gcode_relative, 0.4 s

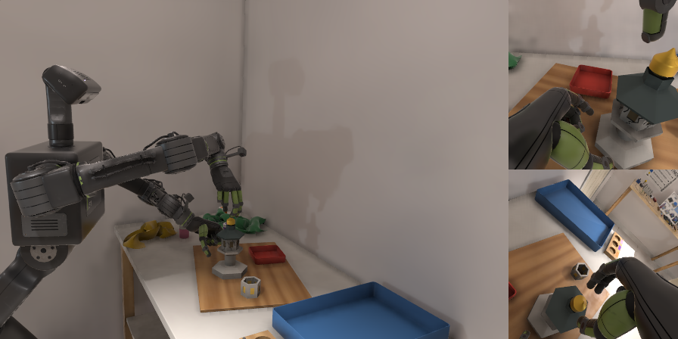R 496 40 216, -3 3 -100, 41 -91 -3, 42, tips 15 18 124, 23 75 125, 6 75 125, -10 40 66, -21 39 60. L 466 93 63, 36 -56 -75, -84 -54 1, 46, tips 15 -5 125, 15 -88 126, 6 -44 74, -10 -40 67, -22 -39 59. Base. Camera 394 -1138 569, 15 97 -18, 99 -14 3

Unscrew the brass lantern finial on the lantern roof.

T1 G91 G1 X0.6 Y-0.7 Z-8.1 A0.0 B0.0 C0.0 S30.5
T1 M100 (thumb) 0.0 6.1 -0.6
T1 M100 (index) -0.1 -2.9 -0.1
T1 M100 (middle) 0.0 -3.0 -0.2
T2 G91 G1 X6.4 Y-9.7 Z-2.8 A0.2 B0.0 C0.0 S46.0
